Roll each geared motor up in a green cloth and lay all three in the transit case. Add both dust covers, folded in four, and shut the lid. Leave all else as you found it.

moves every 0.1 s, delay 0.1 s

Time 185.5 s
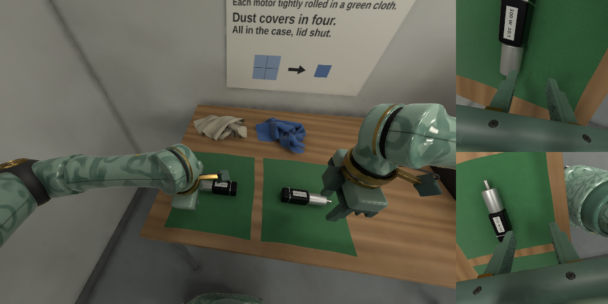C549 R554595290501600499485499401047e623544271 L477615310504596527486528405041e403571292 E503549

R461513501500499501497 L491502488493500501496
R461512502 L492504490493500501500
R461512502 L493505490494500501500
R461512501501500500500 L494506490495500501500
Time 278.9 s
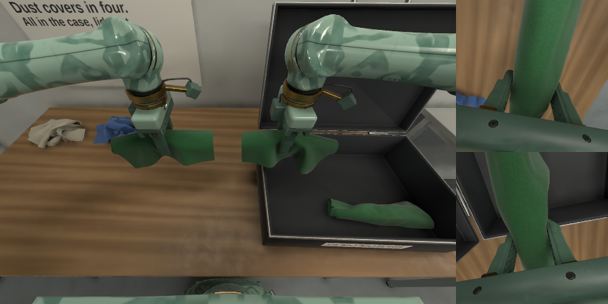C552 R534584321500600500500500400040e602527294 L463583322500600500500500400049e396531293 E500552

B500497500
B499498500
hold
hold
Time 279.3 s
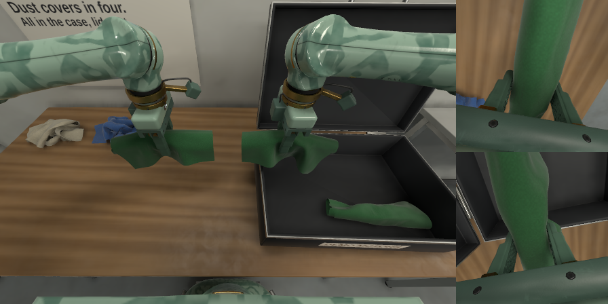C552 R534584321499600500500500400040e601527294 L463583321500600500500500400049e396531293 E500552

B500497500
B500488500
B499475500
B498464500
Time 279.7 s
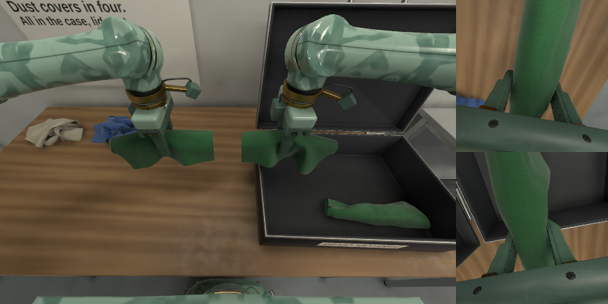C552 R534584321500600500499500400040e603527294 L463583322500600500500500400049e397531293 E500552

B498457500
B498456500
B498462500
B499473500
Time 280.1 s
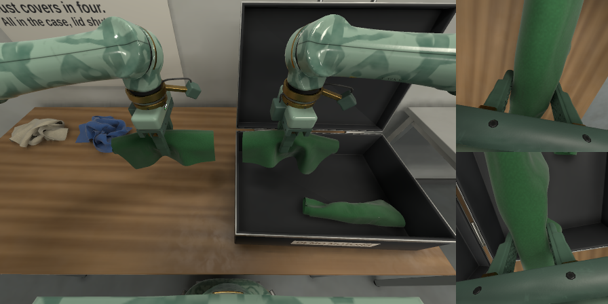C552 R534584321499600500499500400040e601527294 L463583321500600500500500400049e396531293 E500552

B500487500
hold
B500499500
B500498500
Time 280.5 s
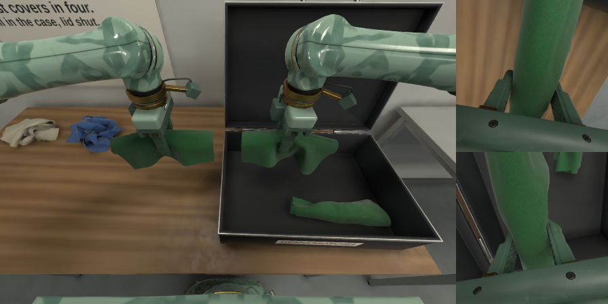C552 R534584321499600500500500400040e602527294 L463583321500600500500500400049e396531293 E500552

B500498500
B500497500
B499497500
B499497500
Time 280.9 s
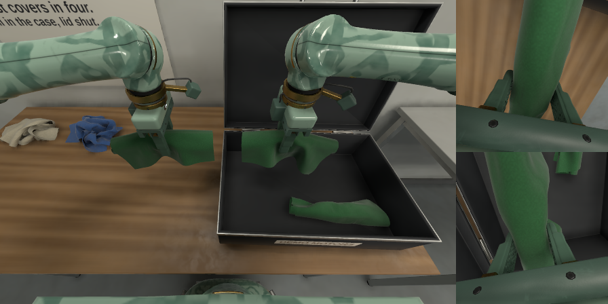C552 R534584321499600500499500400040e602527294 L463583322500600500500500400049e396531293 E500552

B500496500
B500495500
B500494500
B500493500
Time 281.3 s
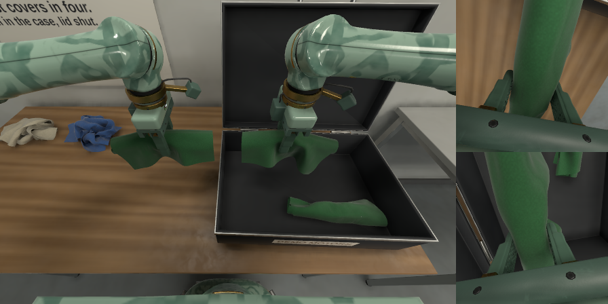C552 R534584321500600500499500400040e602527294 L463583322500600500500500400049e396531293 E500552

B500493500
B499493500
B499492500
B500492500
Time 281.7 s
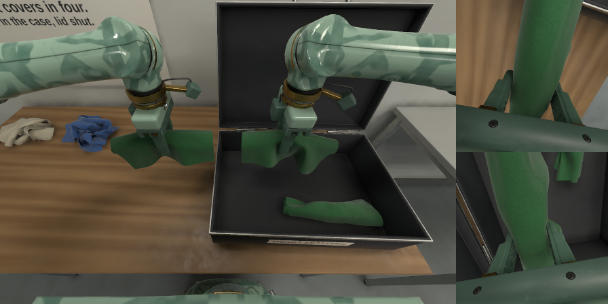C552 R534584321500600500500500400040e602527294 L463583321500600500500500400049e396531293 E500552

B500491500
B500491500
B499491500
B499490500
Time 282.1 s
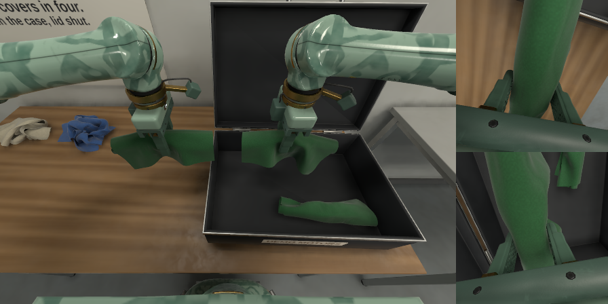C552 R534584321500600500500500400040e602527294 L463583321500600500500500400049e396531293 E500552

B500490500
B500490500
B499489500
B499489500
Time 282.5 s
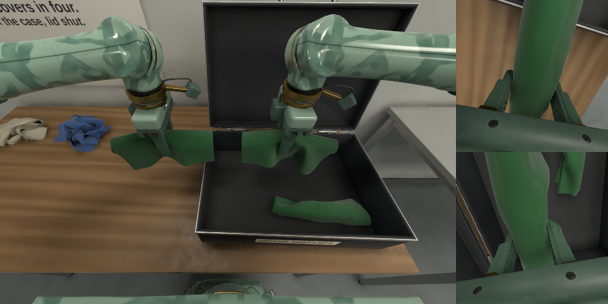C552 R534584321500600500500500400040e602527294 L463583321500600500500500400049e396531293 E500552

B500489500
B500489500
B499489500
B499489500
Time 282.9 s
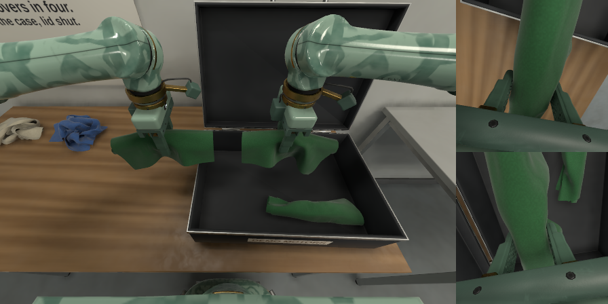C552 R534584321500600500500500400040e602527294 L463583322500600500500500400049e396531293 E500552

B500489500
B500488500
B499489500
B499489500
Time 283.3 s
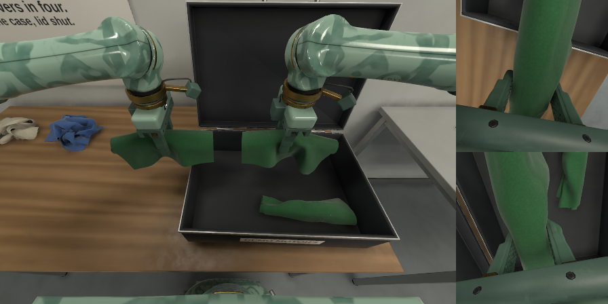C552 R534584321500600500500500400040e602527294 L463583322500600500500500400049e396531293 E500552

B500489499
B500489500
B499490500
B499490500
